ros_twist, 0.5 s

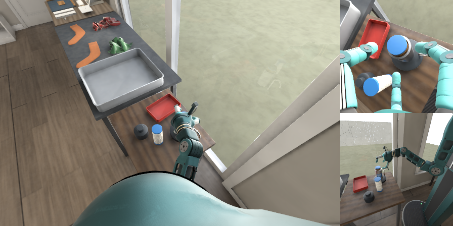R 496 -183 228, 64 -28 -71, -77 -29 -57, 74, tips 0 -46 153, 40 23 153, -39 23 152. Base. Head -14 55. Camera 100 -17 875, 56 -14 -82, -24 -97 0

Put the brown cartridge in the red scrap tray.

twist: {linear: {x: 0.021, y: -0.009, z: -0.013}, angular: {x: 0.18, y: 0.28, z: -0.10}}
gripper: {position: 0.075}
thumb: {thumb_x: 0.000, thumb_y: 0.000, thumb_z: 0.000}
index: {index_x: 0.000, index_y: 0.000, index_z: 0.000}
middle: {middle_x: 0.000, middle_y: 0.000, middle_z: 0.000}
cmd_vel: {linear: {x: 0.000, y: 0.000}, angular: {z: 0.000}}
head: {pan: 0.00, tilt: 0.00}
